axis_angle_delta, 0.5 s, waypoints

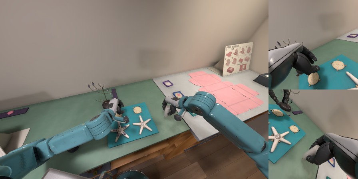R 477 -126 114, 0 0 -100, 87 49 0, 21, tips 16 28 124, 22 64 126, 4 63 125. L 444 140 117, 40 -27 -88, -87 -42 -26, 18, tips 15 -30 124, 21 -63 126, 4 -63 126. Base. Head 10 44. Camera 155 14 571, 71 13 -70, 18 -98 0

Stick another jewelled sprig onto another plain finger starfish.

right position: -0.6 0.9 0.2; rotation: -0.40 0.04 0.92 0.4; gripper: 0.7; thumb: 0.1 0.9 -0.2; index: -0.1 -0.6 -0.2; middle: -0.1 -0.2 -0.1
left position: 2.7 7.6 3.0; rotation: -0.47 -0.47 0.75 36.9; gripper: 1.9; thumb: 0.0 0.0 0.0
base: 0.0 0.0 0.0
